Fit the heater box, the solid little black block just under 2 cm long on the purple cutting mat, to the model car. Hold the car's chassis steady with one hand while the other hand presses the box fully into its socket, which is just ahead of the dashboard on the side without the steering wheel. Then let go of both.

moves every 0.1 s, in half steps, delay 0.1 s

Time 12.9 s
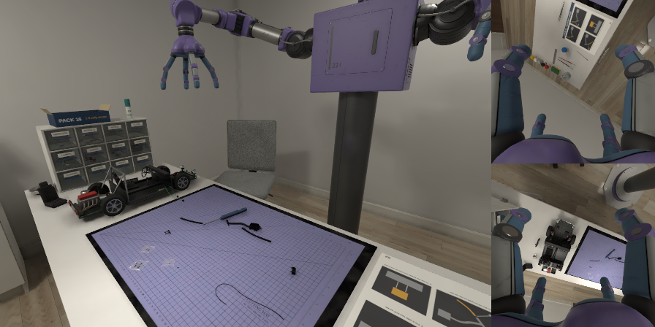C518 R445497498500600500541500409196t500390679i609500679m500609679r391500679 L624481346485590459455530584195t500610679i610500679m500390679r390500679

hold
Ri503500499r497500499
Ri513500494r487500494
Ri523500489r477500489
Ri526500486r474500486
Ri521500486r479500486
Ri514500489r486500489
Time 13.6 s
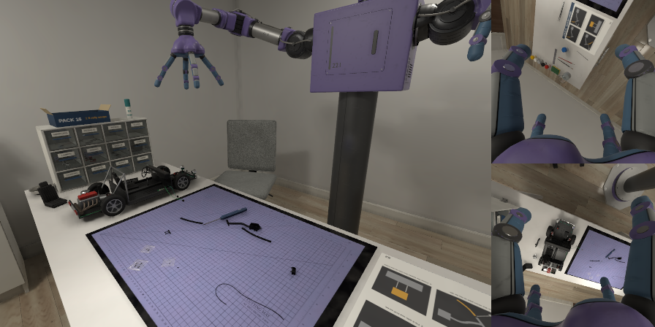C518 R445497498500600500541500409196t500390679i635500667m500609679r365500667 L624481346485590459455530584195t500610679i610500679m500390679r390500679

Ri509500493r491500493
hold
Rt500501500m500499500 Lt500499500i499500500m500501500r501500500
R500502497t500512500m500488500 L498502499502500501500t500488500i488500500m500512500r512500500
R499504494498500499500 L497506498503498502500i488500500m500512500r512500500
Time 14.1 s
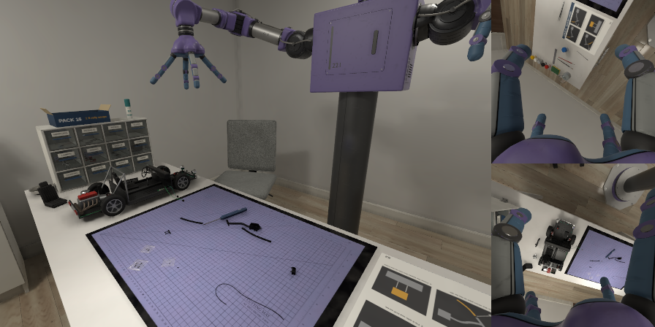C518 R445497498500600500541500409196t500391679i645500658m500608679r355500658 L624481346485590459455530584195t500609679i609500679m500391679r391500679

R495506489496500499500t500510500m500489500 L495512494508494503500t500490500i489500500m500511500r511500500
R494510484493500500500t500506499m500490499 L491518491511492505500t500494500i489500500m500511500r511500500
R491514474490500497500t500505500m500489500 L485526490516488509500t500495500i489500500m500511500r511500500
R491518464487500498500t500506500m500489500 L482534484518484513500t500495500i489500500m500511500r511500500
R490522459482500497500t500507500m500488500 L474536484521482515500t500493500i489500500m500511500r511500500
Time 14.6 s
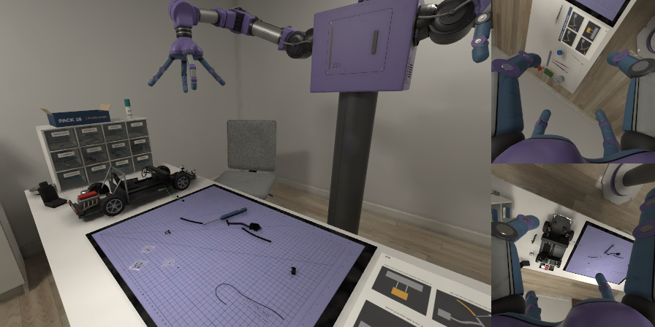C518 R443499493501600494541494409162t500407679i645500659m500588679r355500659 L622486344483593467447519582162t500593679i589500679m500411679r411500679

R491526450478500497500t500508500m500489500 L468538490523482516500t500492500i489500500m500511500r511500500
R493528444475500497500t500508500m500489500 L464540492523482519500t500492500i489500500m500511500r511500500
R494530439473500496500t500508500m500488500 L461542497523484519500t500491500i489500500m500511500r511500500
R500528438472500495500t500508500m500488500 L457540502522484521500t500491500i488500500m500512500r512500500
R501528440472500495500t500508500m500488500 L456540503522484521500t500491500i488500500m500512500r512500500
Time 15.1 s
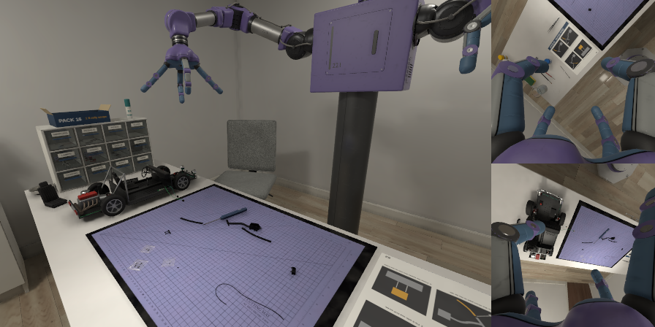C518 R442507478505596474540474412132t500419679i645500659m500571679r355500659 L613497342473595484433493574133t500580679i572500679m500428679r428500679

R506526440471502496500t500508500m500488500 L457540506523484523500t500491500i488500500m500512500r512500500
R507526441471504496500t500508500m500488500 L455538508523484523500t500491500i488500500m500512500r512500500
R509526445471504496500t500511500m500488500 L454536514523484523500t500489500i488500500m500512500r512500500
R508524447471502496500t500512500m500487500 L454534514520484524500t500488500i487500500m500513500r513500500
R511520449471504496500t500512500m500487495 L455532515520484524500t500488500i487500500m500513500r513500500
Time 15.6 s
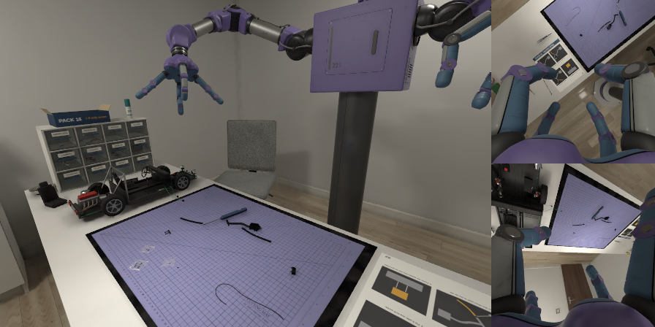C518 R443513462508587451537452420100t500434679i645500659m500553679r355500659 L600507345456590498426465558099t500565679i554500679m500446679r446500679

R514520453471506496500t500512500m500487490 L458532517521484525500t500487500i487500500m500513500r513500500
R513520458471506496500t500512500m500488487 L460530515520482524500t500487500i487500500m500513500r513500500
R513518460470508498500t500512498m500488489 L462526515519482526500t500487500i487500500m500513500r513500500
R513516465471510499500t500512492m500489493 L465524515519482526500t500487499i487500499m500513499r513500499
R513514468474510499500t500512489m500490497 L470524515517480524500t500487499i486500499m500514499r514500499
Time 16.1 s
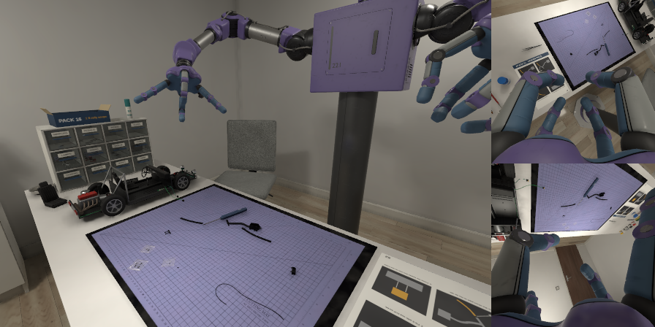C518 R447518449507571430531432434060t500453678i645500659m500533665r355500659 L589515349437578504429440537059t500544679i535500680m500465680r465500680

R511512471474512499500t500511488 L474522513518478523500t500487500i487500500m500513500r513500500
R510514475473514500500t500512491m500495499 L476520510518478523500t500489500i488500500m500512500r512500500
R508512481474516501500t500509495m500497500 L480518508515476520500t500488500i489500500m500511500r511500500
R509510484477518501500t500507498 L483518507515476520500t500488500i493500499m500507499r507500499
R509510487479520502500t500504499 L488518506515474520500t500488500i496500499m500504499r504500499
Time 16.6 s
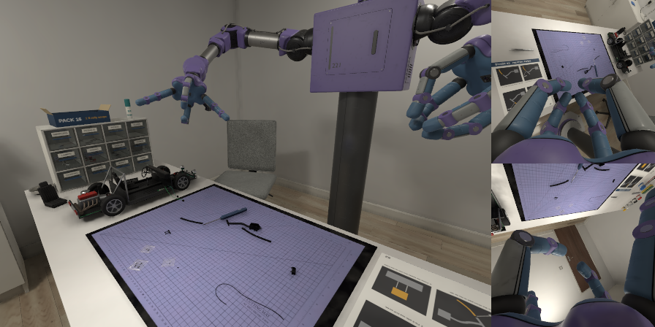C518 R449521442497554416524418447033t500472663i645500659m500524663r355500659 L582520351422563501437423512022t500525679i517500680m500483680r483500680

R507510490480520503500t500504500 L492518504514474518500t500498498i494500497m500506497r506500497
R506510495483522503500t500497500m500499499 L495516504514474515500t500493495i485500492m500515492r515500492
R506510499484524501500t500498499i499500500m500496498r501500500 L499516502514472515500t500497499i497500498m500503498r503500498
R506510502487524501500t500501500i501500499m500499500r499500499 L500516503514470515500t500491498i491499495m500509495r509499495
R505506503490524500500t500504499i501500499m500497499r499500499 L503516502515470513500t500493498m500509495
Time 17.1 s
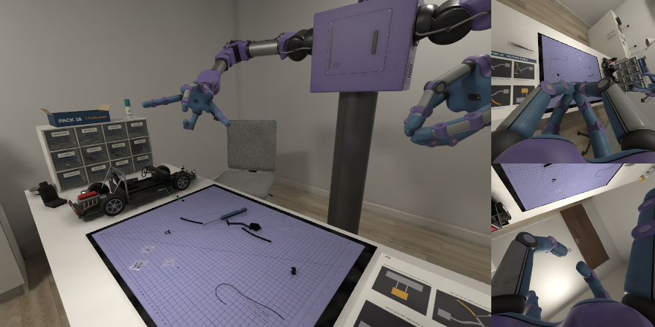C518 R450523441478539411515411457029t500473662i643500661m500521662r357500661 L580524352415551488451414486007t500515677i511501677m500489677r489501677

R504506505492526501500t500506498i500500499m500495497r500500499 L506516502516472512500t500499500i500499500m500501499r500499500
R504508505496526499500t500507496i495500504m500492494r505500504 L510514503517472510500t500502502i504499502m500497502r496499502
R506508502498524499500t500501501i505500496m500503501r495500496 L511514505516470509500t500499500i500500499m500501499r500500499
R504510498501522498500i505500496r495500496 L512512504517470507500i498500499m500503499r502500499
R502510494504520498500m500507504 L510510503518472506500t500499500i501500501m500500501r499500501
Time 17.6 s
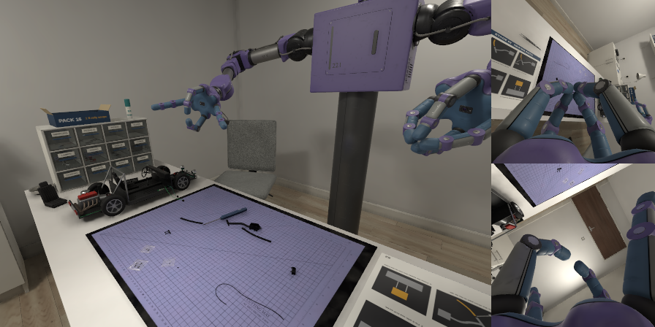C518 R450524443459535416506409459019t500479661i639500663m500518660r361500663 L582528352416546472467414461008t500514678i512500677m500487678r488500677

R507512490505518496500i505500496m500503502r495500496 L508510503518476506500t500497499i497500499m500504498r503500499
R511514488506516492500 L504510501518478506500t500498499i498500499m500503498r502500499
R507512490506514492500i503500497r497500497 L499510502520478507500t500500501i501500501m500499500r499500501
R500512490506512492500i503500497r497500497 L493510500521478505500
R494514488507512490500 L485510494523478506500
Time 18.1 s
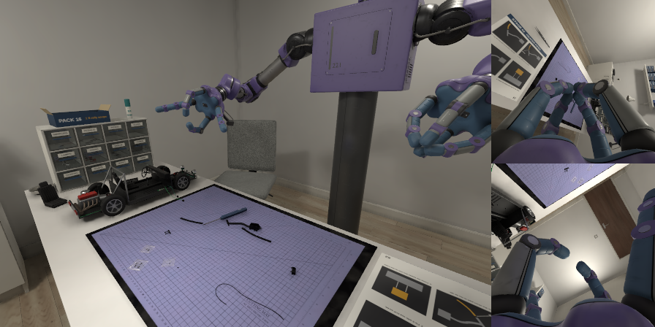C518 R450527441449540424496411455026t500478662i643500660m500523663r357500660 L585530352420547463482421441008t500514679i513500678m500487678r487500678

R495516487508510489500i504500496r496500496 L476508493527478510500
R496520482508508489500 L468508490534478514500
R495522479509508487500 L462512485537478514500
R493526475510508485500 L459516478538480512500
R492530473513506482500 L455522470538482512500
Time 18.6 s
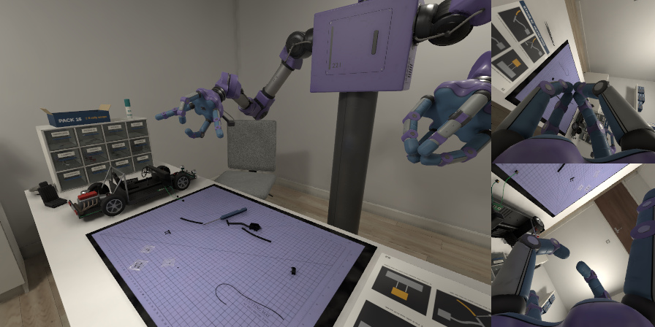C518 R449532437448552432482416449026t500478662i643500660m500523663r357500660 L580533348423550460497435424008t500514679i513500679m500486678r487500679

R494536471514504480500 L453526466536484508500
R497536466514504480500 L454532468534486504500
R500538466517504480500 L453534469534488504500
R504540463518502478500 L448540470533488502500
R505540465518502478500 L441546473532484496500
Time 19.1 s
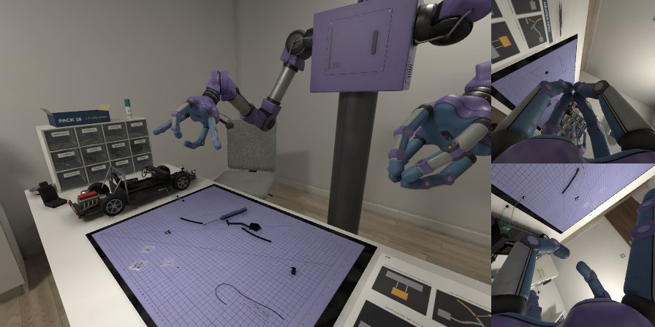C518 R448543429456569442466428440026t500478662i643500660m500523663r357500660 L569541340422555471509464407008t500514679i513500679m500486678r487500679

R507540466517502480500 L423558477534480490500
R511538464518502481500 L406568480534478480500
R513534468520500482500 L384578487537476475500
R515530469520500482500 L362592490542474466500
R517526473516498484500 L340602497541474456500
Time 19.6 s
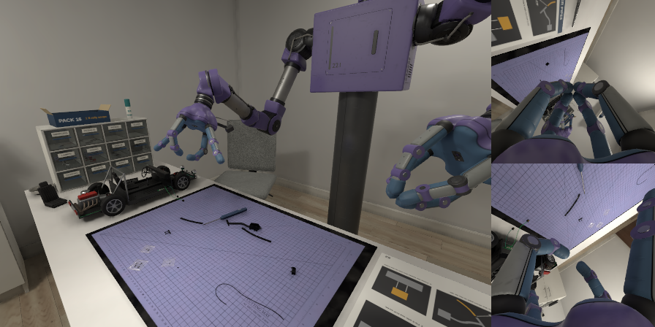C518 R451554420470584455454446429026t500478662i643500660m500523663r357500660 L567548336417554487510492401008t500514679i513500679m500486678r487500679

R516518477514498488500 L319604506532478444500
R513514485511498491500 L298614511534478435500
R510508485509498494500 L275624510531484429500
R507504493505500496500 L248628513528492429500
R503502495 L223638514531498429500
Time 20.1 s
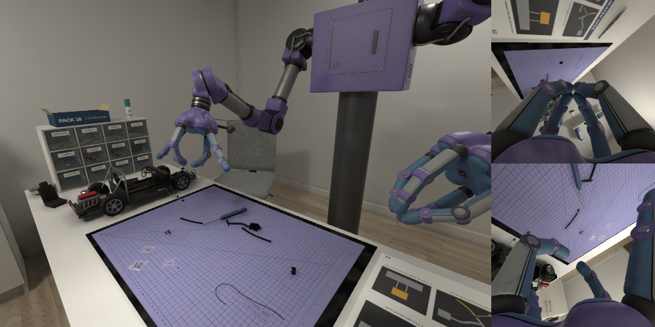C518 R456558415479591464451458423026t500478662i643500660m500523663r357500660 L571557339421561497521522405008t500514679i513500679m500486678r487500679

R501502498501500498500 L204652520538500422500
L187654523536508418500
L173654525537512413500
L164654521533516413500
L156650518530520413500
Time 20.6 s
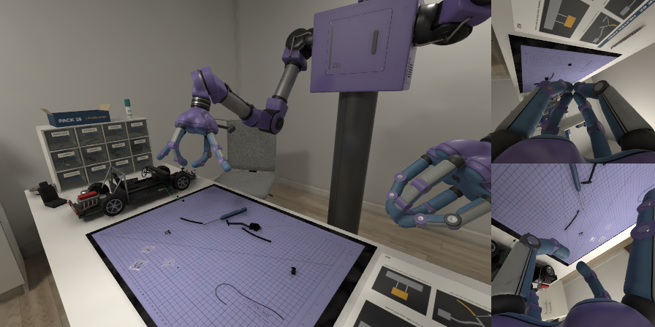C518 R456558415480591465451459423026t500478662i643500660m500523663r357500660 L573561344423564501527535410008t500514679i513500679m500486678r487500679

L155652520531520412500
hold
hold
L500500500500500500500
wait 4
L511494495502492504500
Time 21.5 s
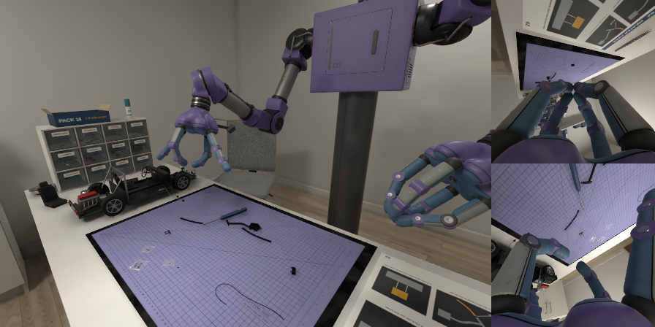C518 R456558415480591465451459423026t500478662i643500660m500523663r357500660 L574562346423564503529539413008t500514679i513500679m500486678r487500679

L518486488504482508500
L518474478502474511500
L510464468499470512500
L505454459496470509500
L502450455493470507500
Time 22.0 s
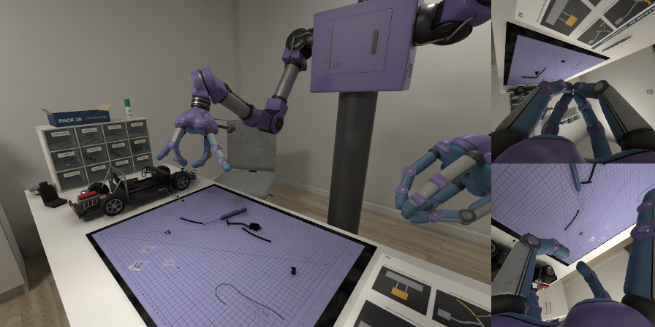C518 R456558415480591465451459423026t500478662i643500660m500523663r357500660 L577557341419558490541543419008t500514679i513500679m500486678r487500679

L504452456491470506500
L509456460492470504500
L515458464494470501500
L519462469496470499500
L523468477498472499500
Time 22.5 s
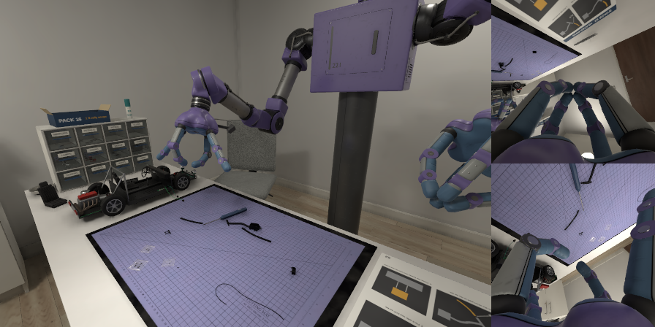C518 R456558415480591465451459423026t500478662i643500660m500523663r357500660 L579544329424554464560540431008t500514679i513500679m500486678r487500679

L527474482501472496500
L530478489503474495500
L530482496505476493500
L526486501505480493500
L519490504505486493500
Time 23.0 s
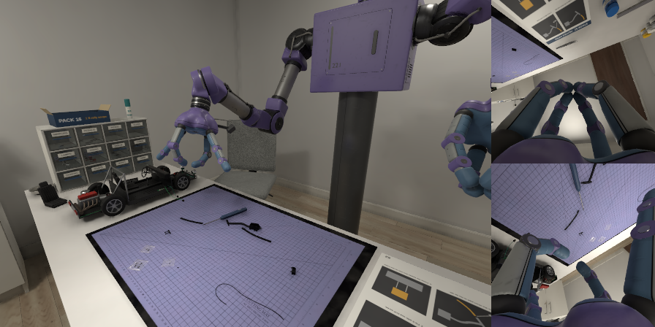C518 R456558415480591465451459423026t500478662i643500660m500523663r357500660 L587537325436557448577538448008t500514679i513500679m500486678r487500679

L510496503505492496500
L504500501
hold
hold
hold
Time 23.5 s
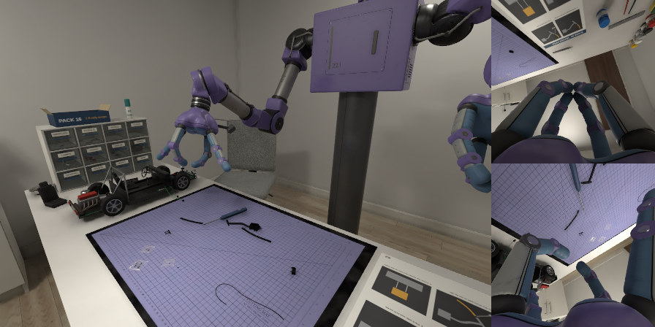C518 R456558415480591465451459423026t500478662i643500660m500523663r357500660 L590536325442561446581537455008t500514679i513500679m500486678r487500679

hold
L500504503501500498500
L504506505503500495500
L506510509506500495500
L508512513507500493500
L507514517510500493500
L507516522514502490500
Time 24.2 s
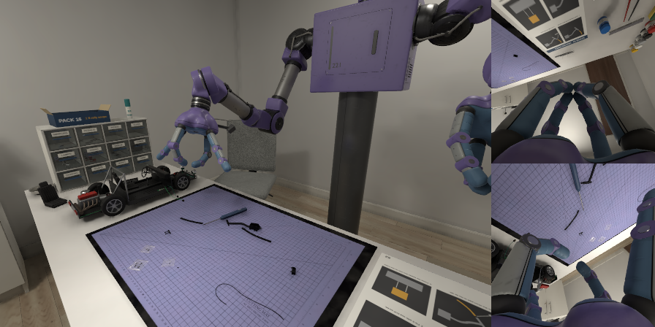C518 R456558415480591465451459423026t500478662i643500660m500523663r357500660 L591538327444565448582536456008t500514679i513500679m500486678r487500679

L509518526515502489500
L507518532517502490500
L505516538519504491500
L503514544521506491500
L500510549525506493500
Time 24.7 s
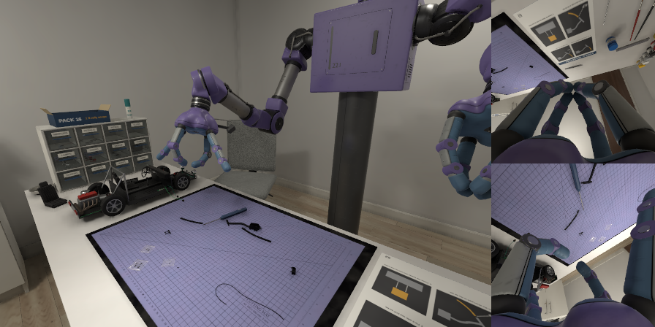C518 R456558415480591465451459423026t500478662i643500660m500523663r357500660 L593543335449576459585535459008t500514679i513500679m500486678r487500679

L493506554525506496500
L488500558526508499500
L483494562528510502500
L476484561527510507500
L469476561525510513500
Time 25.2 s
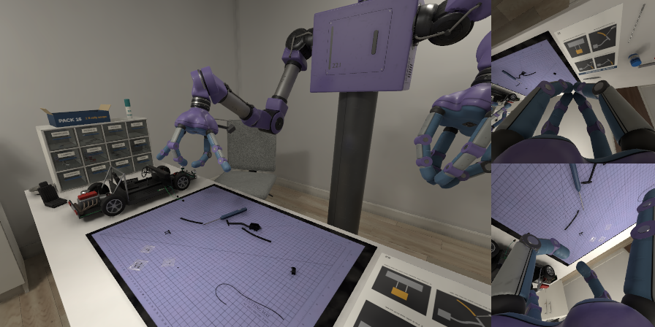C518 R456558415480591465451459423026t500478662i643500660m500523663r357500660 L591544351450584482583541462008t500514679i513500679m500486678r487500679

L462468561524508517500
L456460555525508520500
L449450547521506525500
L443440538518504530500
L444434527514500532500
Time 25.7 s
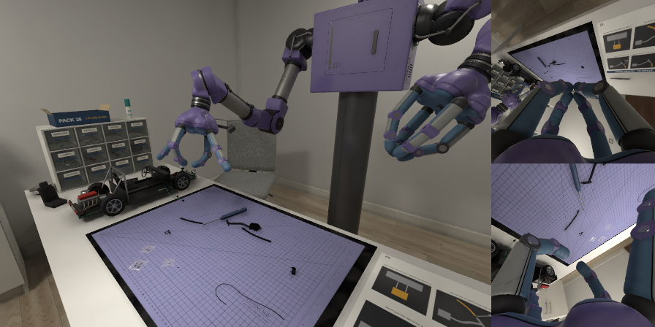C518 R456558415480591465451459423026t500478662i643500660m500523663r357500660 L580534367436577504572561468008t500514679i513500679m500486678r487500679

L444428517510498534500
L445422505508496537500
L449418493505492538500
L454418482501488537500
L459418471496484537500
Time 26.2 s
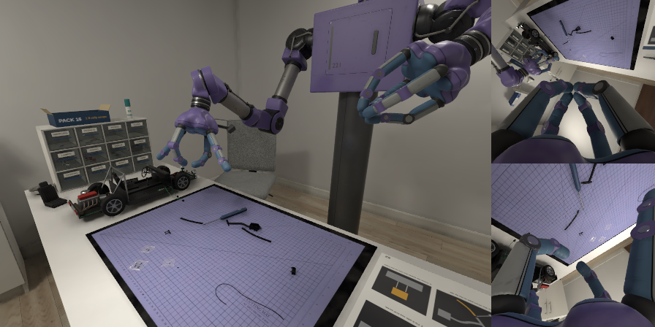C518 R456558415480591465451459423026t500478662i643500660m500523663r357500660 L565513371416553507551583476008t500514679i513500679m500486678r487500679

L467420460493480534500
L475422453490478532500
L481426450489476529500
L491432447489474526500
L498438444488472524500
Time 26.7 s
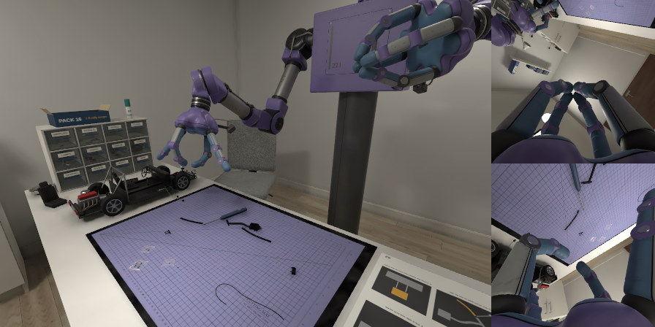C518 R456558415480591465451459423026t500478662i643500660m500523663r357500660 L556491359404527488529593477008t500514679i513500679m500486678r487500679

L505444445488472521500
L511450446488472516500
L516456450488474514500
L518464454489476509500
L517470458490476507500
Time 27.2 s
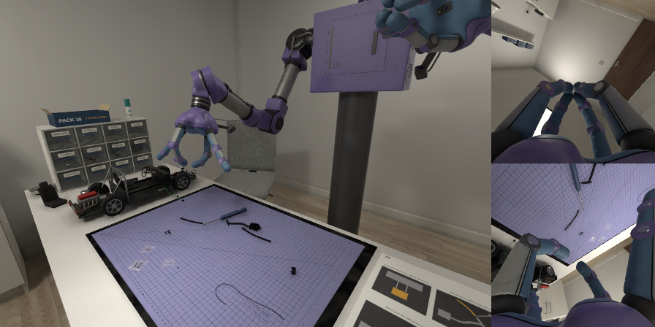C518 R456558415480591465451459423026t500478662i643500660m500523663r357500660 L558476344408508462519594472008t500514679i513500679m500486678r487500679

L517474466493478507500
L515478472494482505500
L515484476495486504500
L512490484496490502500
L507494490497494500500
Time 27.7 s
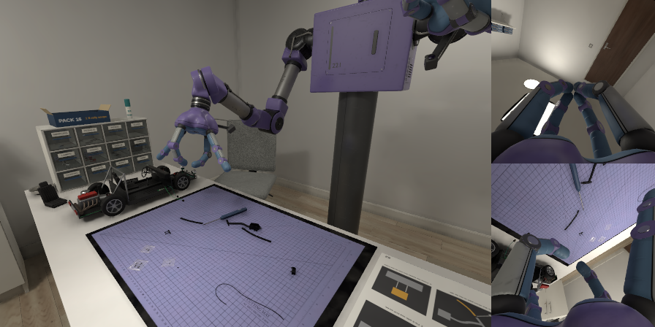C518 R456558415480591465451459423026t500478662i643500660m500523663r357500660 L563469334416500447520593469008t500514679i513500679m500486678r487500679

L503496495499496502500
hold
hold
hold
L504508501502500501500
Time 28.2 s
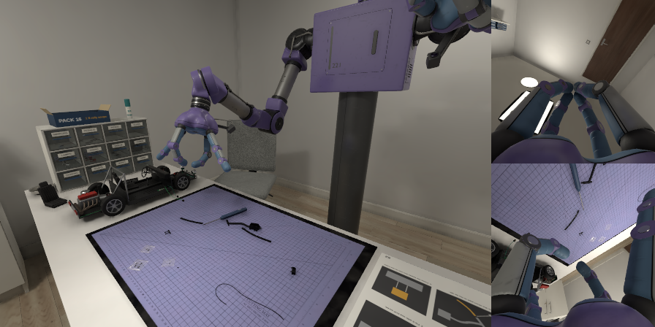C518 R456558415480591465451459423026t500478662i643500660m500523663r357500660 L564468333417499444520593469008t500514679i513500679m500486678r487500679

L510518500503500502500
L519532501508500506500
L529542504511500508500
L538554505514500512500
L544560507514500515500
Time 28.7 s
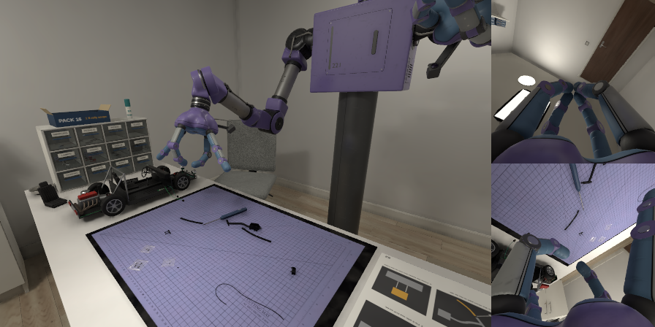C518 R456558415480591465451459423026t500478662i643500660m500523663r357500660 L568474333417499444516595474008t500514679i513500679m500486678r487500679

L545560510514498515500
L547556514513498516500
L547552514513498516500
L545548512511496515500
L542544513508496516500
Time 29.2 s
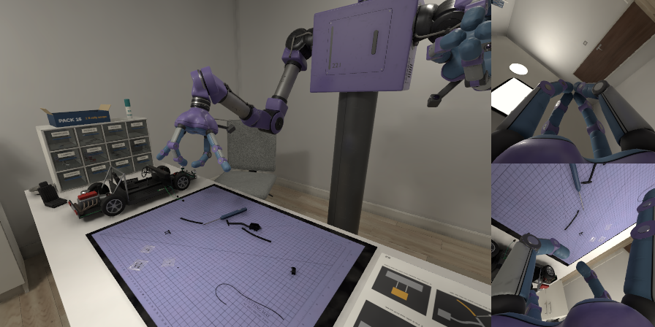C518 R456558415480591465451459423026t500478662i643500660m500523663r357500660 L580489336419494442502599486008t500514679i513500679m500486678r487500679

L541542515507496515500
L541538515505496513500
L542538517504494515500
L539538518502494514500
L531534515502496511500
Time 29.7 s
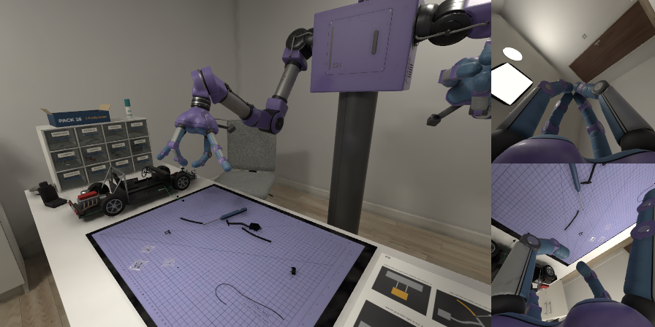C518 R456558415480591465451459423026t500478662i643500660m500523663r357500660 L592500340423486437489599492008t500514679i513500679m500486678r487500679

L522528511501496508500
L515526510500498507500
L511530513500498507500
L506536512
L497538510
